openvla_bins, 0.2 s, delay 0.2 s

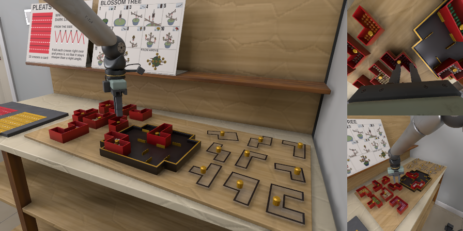R -199 -14 821, -1 94 33, 41 31 -86, 24. Base. Camera 346, 1 -94 -33

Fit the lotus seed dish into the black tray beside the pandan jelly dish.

103 126 146 129 85 112 56 128 128 128
